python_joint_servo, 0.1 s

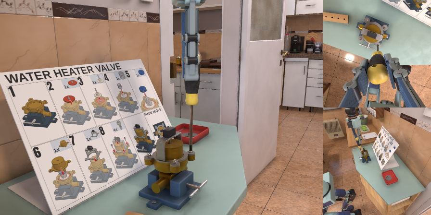R joints 3 13 35 88 -8 82 4, 436 203 1105, 0 0 -100, 48 -88 0, 31. Torso joints 284. Base. Camera 239 718 1157, 44 -87 -23, -90 -44 -3
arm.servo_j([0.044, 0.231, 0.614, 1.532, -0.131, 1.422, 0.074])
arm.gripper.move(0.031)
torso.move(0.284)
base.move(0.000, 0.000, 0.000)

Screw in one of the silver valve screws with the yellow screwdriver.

arm.servo_j([-0.014, 0.227, 0.539, 1.536, -0.115, 1.410, 0.554])
arm.gripper.move(0.022)
